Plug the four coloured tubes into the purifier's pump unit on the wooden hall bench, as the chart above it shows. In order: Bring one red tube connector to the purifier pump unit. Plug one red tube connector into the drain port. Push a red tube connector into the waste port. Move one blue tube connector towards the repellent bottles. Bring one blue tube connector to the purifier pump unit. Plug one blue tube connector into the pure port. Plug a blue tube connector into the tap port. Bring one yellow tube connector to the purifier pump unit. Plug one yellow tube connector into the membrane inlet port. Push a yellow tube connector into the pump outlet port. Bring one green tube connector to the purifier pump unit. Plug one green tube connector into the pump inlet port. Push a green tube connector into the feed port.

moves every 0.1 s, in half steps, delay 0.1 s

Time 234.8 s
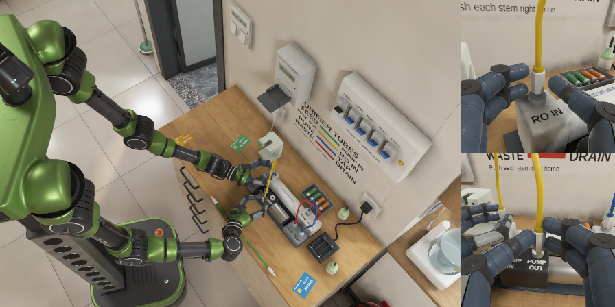C561 R531876409575513565566491426007t500489644i512512646m488513646e421835352 L542887445598505519518508402020t500519646i512482647m488482646e415830456

L498488502
L498494502502500502500
hold
hold
hold
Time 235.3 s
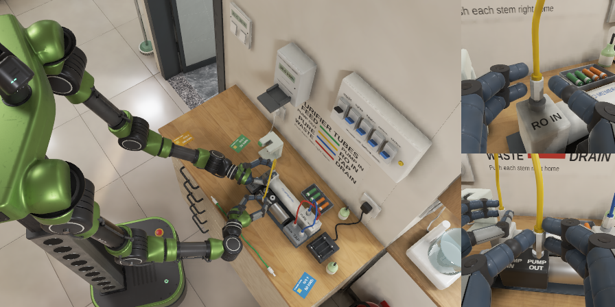C561 R531876409575513565566491426007t500489644i512512646m488513646e421835352 L542885445598508519518510402020t500519646i512482647m488482646e413831456

hold
Lt500494500i500506500m500504500
hold
Lt500494500i500506500m500504501
Lt500494500i500506500m500504501
Lt500499500i500501500m500505500
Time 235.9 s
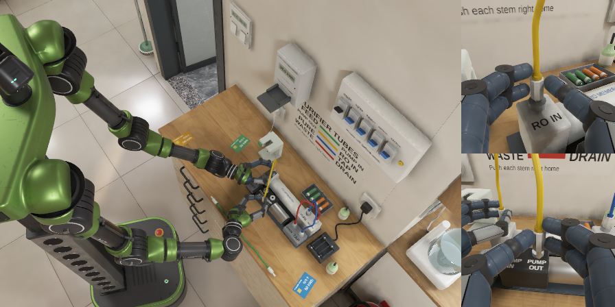C561 R531876409575513565566491426007t500489644i512512646m488513646e421835352 L542885445598508519518510402011t500514646i512486647m488485647e413831456

Lt500495498i500505498m500504498
Lt500482491i500516493m500514494
Lt500471483i500524488m500523489
Lt500467479i500528486m500527487
hold
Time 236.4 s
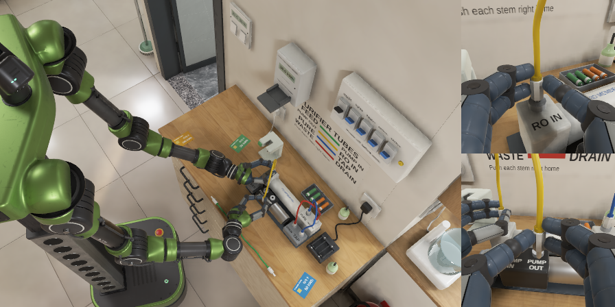C561 R531876409575513565566491426007t500489644i512512646m488513646e421835352 L542885445598508519518510402006t500511645i512488647m488487647e413831456

hold
Lt500469481
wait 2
L496502499
L496506499
L496510499
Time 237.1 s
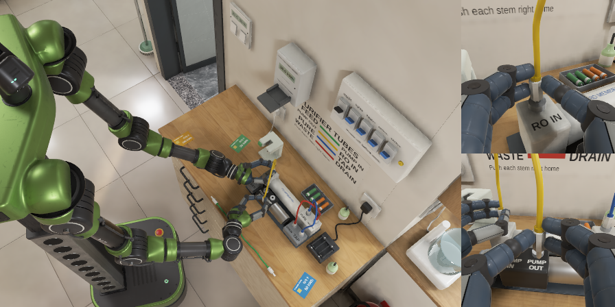C561 R531876409575513565566491426007t500489644i512512646m488513646e421835352 L542885445598508519518510402006t500511644i512488647m488487647e413830456

L496514501
L496518501
L496522501
L496522501
hold
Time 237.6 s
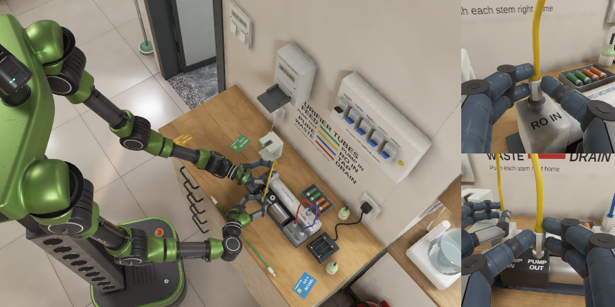C561 R530876409575512565566491426007t500489644i512512646m488513646e421835352 L543886445598507519518510402006t500510644i512488647m488486647e416829456

hold
hold
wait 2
L496510501
L496506501
L496504501
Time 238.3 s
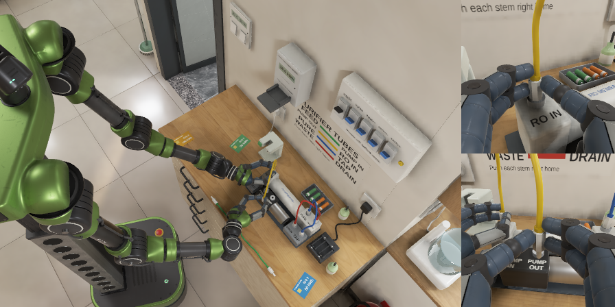C561 R531876409575512565566491426007t500489644i512512646m488513646e421835352 L543887445598507519518510402006t500510644i512488647m488486647e416829456

L496500501
hold
L496498501
hold
L496498501
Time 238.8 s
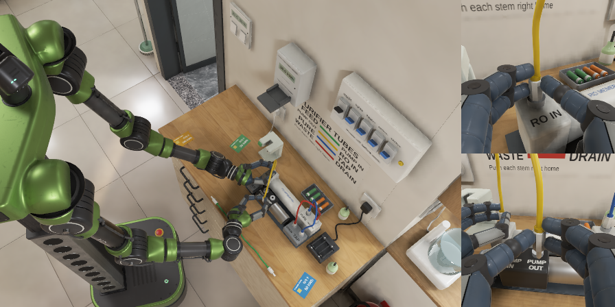C561 R531876409575513565566491426007t500489644i512512646m488513646e421835352 L543887445598508519518510402006t500510644i512488647m488486647e415830456

L496496501
hold
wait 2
L496500501t500470482i500527486
L496502501t500479488i500519490m500519490
L498504502t500496497i500504497m500505497
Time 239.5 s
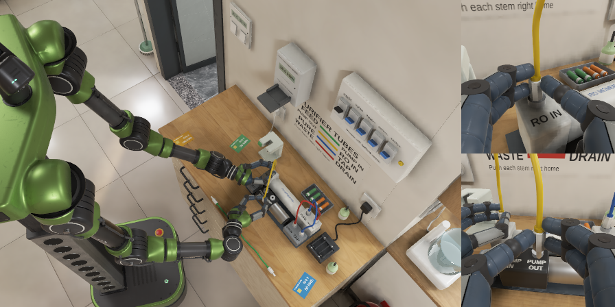C561 R531876409575513565566491426007t500489644i512512646m488513646e421835352 L542887445598508519518510402006t500510644i512488647m488486647e414830456

L496504501t500510501i500493499m500495499
L488500498t500511502i500491500m500493500
R502500502 L475494495t500512502i500491500m500493500
R510508514 L453474490t500506500i500495500
R521516525 L429456486t500501500i500499500m500499500
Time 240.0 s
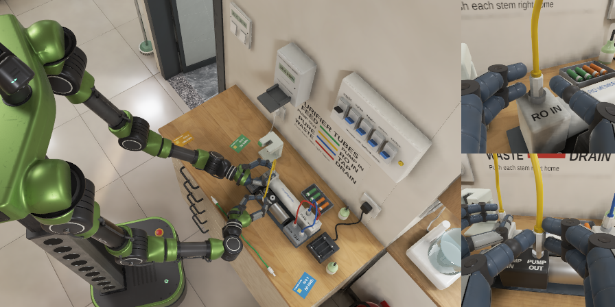C561 R531877410575513565566491426007t500489644i512512646m488513646e421835352 L540886445598508519518510402026t500523646i512479647m488479646e410832456

R530522534498502498500 L409434484
R537526537 L403420483
R539528538 L425434488
R540528536 L456458494
R529520526
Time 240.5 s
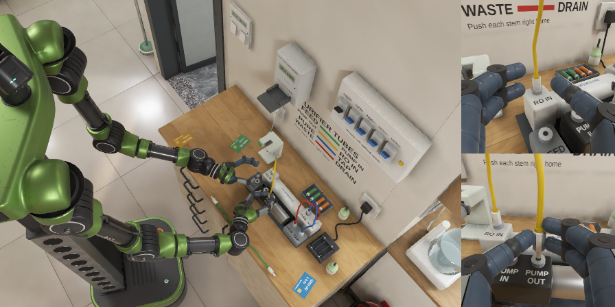C561 R538882417576512564565490425007t500489644i512512646m488512646e433832355 L524875442598508519518510402025t500522646i512479647m488480646e387837457

hold
R505504507
R498500502
hold
hold
